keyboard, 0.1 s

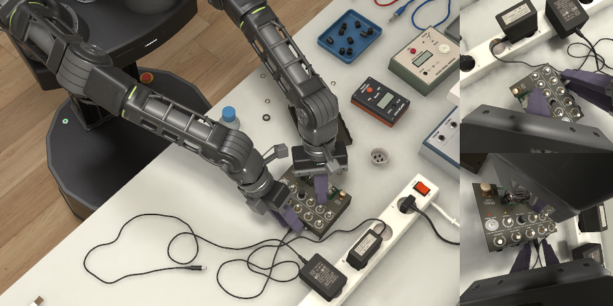R 99 1407 633, 47 86 -21, 67 -50 -56, 28. L 168 1388 689, 10 96 -25, -99 9 -7, 0. Camera 1443, -2 87 50, 100 2 0

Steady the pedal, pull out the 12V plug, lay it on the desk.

R> d1 f2 x28 L> a1 f6 w2
